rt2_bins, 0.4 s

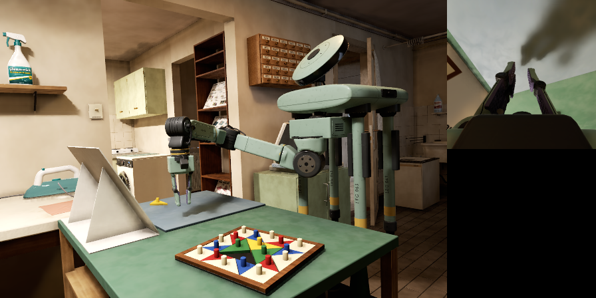R 730 -131 68, 0 1 -100, -95 32 0, 24. Base. Camera 1194 773 294, -58 -81 -6, -81 58 -5

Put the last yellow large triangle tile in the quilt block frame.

0 125 40 128 127 128 138 204 128 128 128
